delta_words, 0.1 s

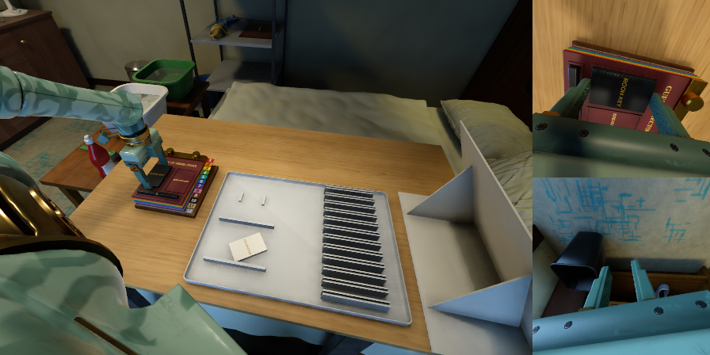R 313 905 -397, 38 91 -18, 4 18 98, 30. L -324 506 510, 4 100 1, 20 -2 98, 85. Base. Head 39 46. Camera 1361, 0 72 70, 100 0 0

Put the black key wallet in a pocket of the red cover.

L left 1 tipaway 0 close 10 B500500500 E499500
